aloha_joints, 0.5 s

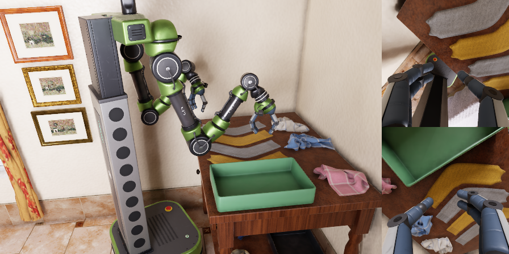R joints 15 12 132 -21 -107 -161, 464 -366 952, 0 0 -100, -67 74 0, 45, tips 0 -32 146, 12 30 147, -12 30 147. L joints -15 1 141 36 -114 146, 375 78 932, 0 1 -100, 29 -96 -1, 46, tips 0 32 146, 12 -31 147, -12 -31 147. Torso joints 539. Base. Camera -327 -1252 1542, 39 81 -43, 89 -46 -5
[-0.270, 0.021, 2.469, 0.630, -1.987, 2.547, 0.36, 0.000, 0.032, 0.146, 0.012, -0.031, 0.147, -0.012, -0.031, 0.147, 0.270, 0.209, 2.302, -0.368, -1.874, -2.805, 0.36, 0.000, -0.032, 0.146, 0.012, 0.030, 0.147, -0.012, 0.030, 0.147, 0.539, 0.000, 0.000, 0.000]

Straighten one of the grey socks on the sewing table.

[-0.221, 0.010, 2.408, 0.639, -1.947, 2.473, 0.37, 0.000, 0.032, 0.146, 0.012, -0.031, 0.147, -0.012, -0.031, 0.147, 0.092, 0.265, 2.183, -0.449, -1.852, -2.695, 0.36, 0.000, -0.032, 0.145, 0.012, 0.031, 0.147, -0.012, 0.031, 0.147, 0.539, 0.000, 0.000, 0.000]
